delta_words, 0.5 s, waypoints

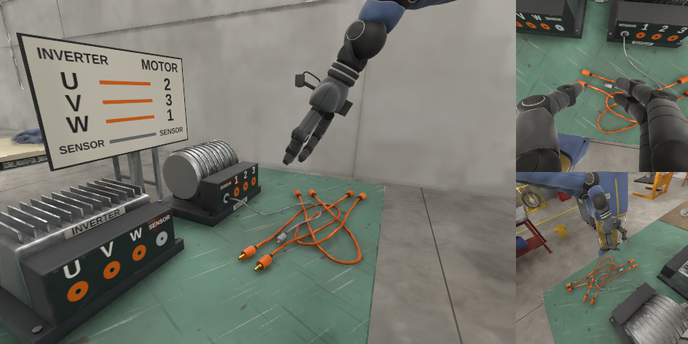R 89 136 585, -44 89 13, 39 7 92, 53, tips 0 -43 177, 15 32 178, -15 32 178. Base. Camera 389, 0 30 95, 100 -1 0

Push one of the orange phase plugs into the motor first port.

R right 26 down 35 away 123 tipaway 6 cw 24 close 20t500512500i500496500m500496500 B500501500
